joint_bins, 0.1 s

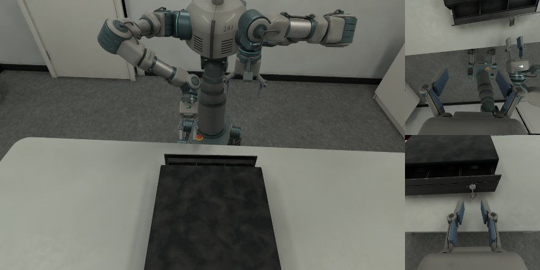R joints 114 16 -129 127 -158 79 -54, 519 -25 74, 85 14 -51, 16 -99 0, 36. L joints 127 37 -95 99 113 -98 63, 485 153 273, 0 0 -100, 0 -100 0, 96. Torso joints 231. Base. Camera 1169 134 750, -70 -11 -71, -18 98 2

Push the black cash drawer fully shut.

126 128 127 121 127 123 126 95 128 128 128 128 128 128 128 255 128 128 128 128
